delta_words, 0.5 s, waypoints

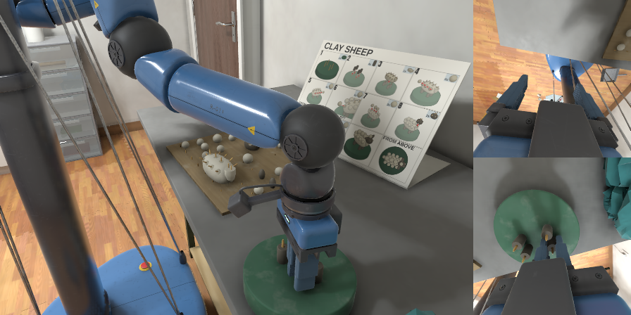R 80 396 374, -1 100 0, 21 0 -98, 18. L -327 253 1091, -7 100 -2, 39 0 -92, 94. Base. Camera 454, -2 47 88, 100 4 0

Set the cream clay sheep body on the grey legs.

R down 2 tipaway 0 open 15 L right 1
